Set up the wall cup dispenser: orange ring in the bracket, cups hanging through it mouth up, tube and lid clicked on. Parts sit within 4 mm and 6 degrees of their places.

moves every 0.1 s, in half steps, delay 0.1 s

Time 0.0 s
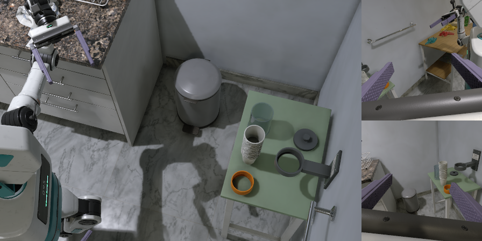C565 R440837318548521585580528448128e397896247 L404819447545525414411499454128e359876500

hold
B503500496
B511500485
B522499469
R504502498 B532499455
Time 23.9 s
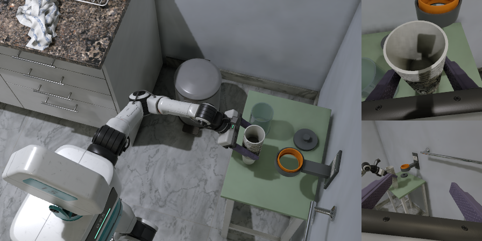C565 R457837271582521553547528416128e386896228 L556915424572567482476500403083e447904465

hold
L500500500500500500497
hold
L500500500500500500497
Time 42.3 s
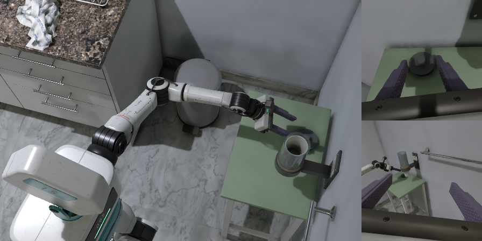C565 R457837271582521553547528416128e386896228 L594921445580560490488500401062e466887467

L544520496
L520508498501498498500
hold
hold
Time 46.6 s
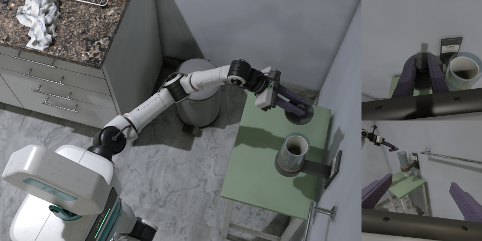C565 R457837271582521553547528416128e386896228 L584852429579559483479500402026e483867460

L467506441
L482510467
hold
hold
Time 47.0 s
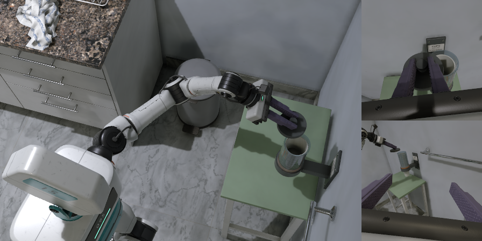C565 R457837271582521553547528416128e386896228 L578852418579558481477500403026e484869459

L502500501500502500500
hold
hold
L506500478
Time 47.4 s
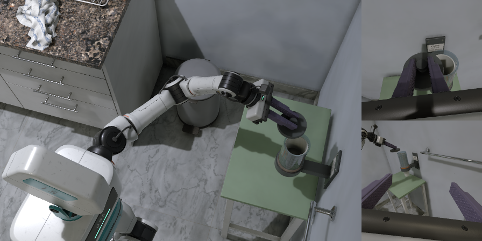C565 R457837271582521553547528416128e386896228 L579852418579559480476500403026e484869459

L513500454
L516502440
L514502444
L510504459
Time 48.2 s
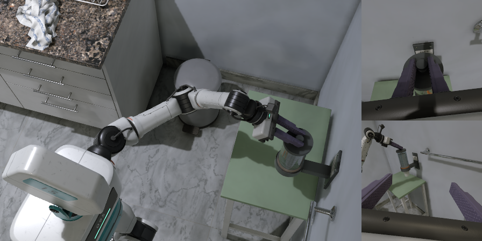C565 R457837271582521553547528416128e386896228 L582855404579559481476500403026e491871451

L500520500
L500524500
L500528500
L500534500
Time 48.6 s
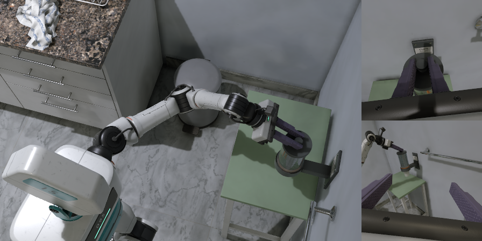C565 R457837271582521553547528416128e386896228 L582859404580557480476500403026e488873453

L500546500
L500548500
L502544501
L502532501
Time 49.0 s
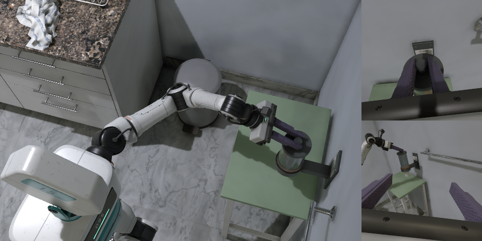C565 R456837271582521553547528416128e386896228 L582859404582554480476500403026e486874455

L502518501
L502502501
L499488502
L499486502
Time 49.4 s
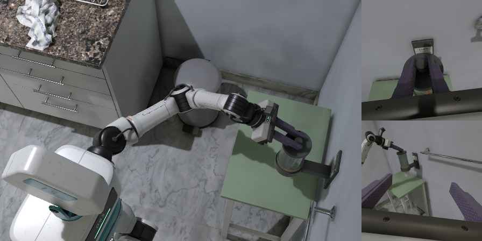C565 R457837271582521553547528416128e386896228 L582859404579558480476500403026e489873453

L500486500
L500494500
hold
L499498502
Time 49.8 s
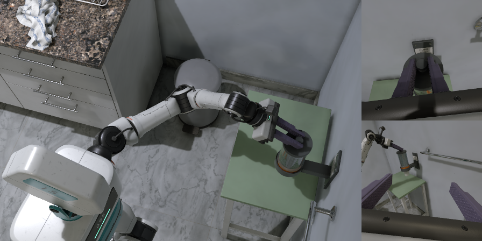C565 R457837271582521553547528416128e386896228 L583857404578559480476500403026e490871452

L499506502
L499512502500500500536
L500510500
hold
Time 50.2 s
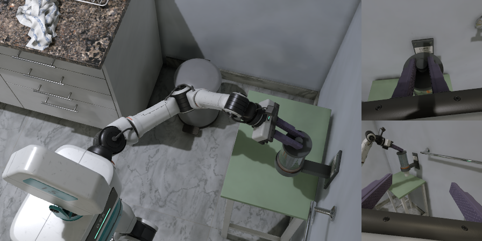C565 R457837271582521553547528416128e386896228 L583859404578559480476499403026e489872452

hold
hold
hold
L498498499
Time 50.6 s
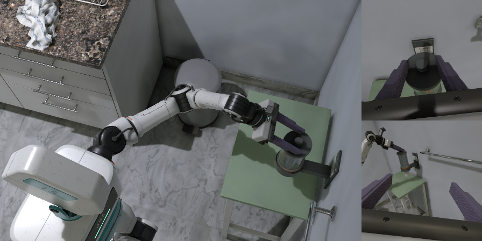C565 R457837271582521553547528416128e386896228 L583859404578559480476500403062e489872452

L492480502
L481462505
L459456511501500503500
L440460516501500505500
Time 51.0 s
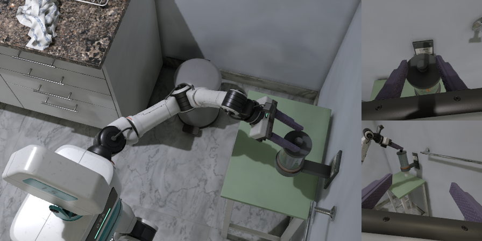C565 R457837271582521553547528416128e386896228 L579854405578559480476500403062e490870452

L426468519503500506500
L423476520502500508500
L435484516
L452490511501500505500e482482522
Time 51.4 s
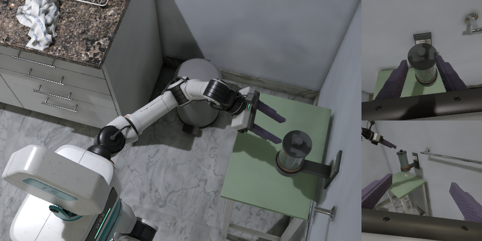C565 R457837271582521553547528416128e386896228 L562847409576563481476500403062e486865458

L475496506e490486513
L492498502e498494503
Le500500500
hold
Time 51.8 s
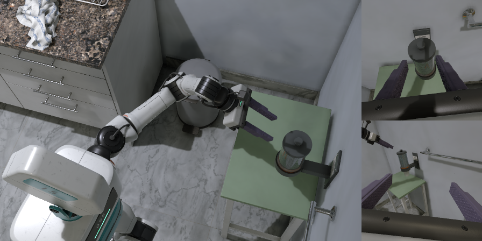C565 R457837271582521553547528416128e386896228 L559846410575564482476500403062e485864459

hold
hold
hold
hold
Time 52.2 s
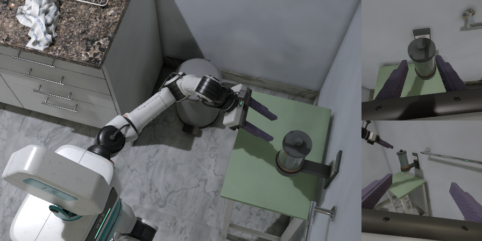C565 R457837271582521553547528416128e386896228 L559846410575564482476500403062e485863459

hold
hold
hold
hold
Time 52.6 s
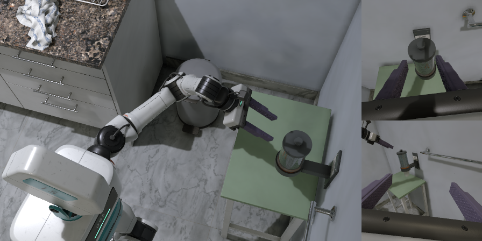C565 R457837271582521553547528416128e386896228 L559846410575564482476500403062e485863459

hold
hold
hold
hold
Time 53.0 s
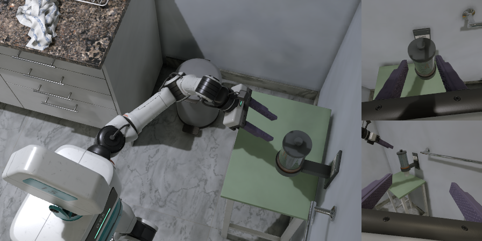C565 R457837271582521553547528416128e386896228 L559846410575564482476500403062e485863459

done
